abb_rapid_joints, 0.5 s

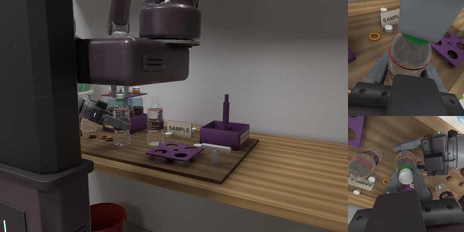R joints -54 30 32 88 -1 30 -161, 311 140 197, 0 0 -100, -59 81 0, 30. L joints 41 54 67 91 -74 -71 -33, 315 133 91, 62 -66 -42, -72 -69 1, 65. Torso joints 810. Base. Camera -447 -482 315, 86 47 -20, 48 -88 0
T_ROB_R: MoveAbsJ [-54.4,29.5,31.8,87.9,-1.0,30.2,-161.0], vmax, fine, tool0;
T_ROB_R: g_MoveTo 29.9;
T_ROB_L: MoveAbsJ [41.0,54.1,66.5,90.8,-74.4,-70.7,-33.4], vmax, fine, tool0;
T_ROB_L: g_MoveTo 65.2;
Set_torso [810.3];
Set_base [0.0,0.0,0.0];

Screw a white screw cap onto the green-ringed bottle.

T_ROB_R: MoveAbsJ [-54.5,29.5,31.9,88.0,-1.3,30.0,-160.7], vmax, fine, tool0;
T_ROB_R: g_MoveTo 26.6;
T_ROB_L: MoveAbsJ [41.1,53.8,66.8,91.1,-74.2,-70.7,-34.0], vmax, fine, tool0;
T_ROB_L: g_MoveTo 59.8;
Set_base [0.0,-0.2,0.0];
